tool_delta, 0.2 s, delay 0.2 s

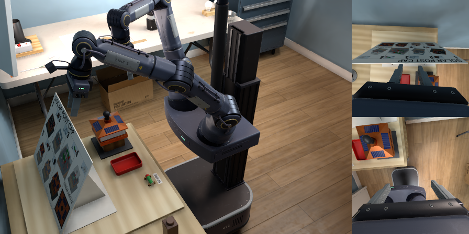R -221 713 1211, 0 100 0, -47 0 88, 110. L -342 648 861, -31 94 -15, -42 0 91, 40. Base. Camera 978, -1 62 78, 100 1 0

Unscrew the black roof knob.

R486513500500500500500 L470528500495492514500
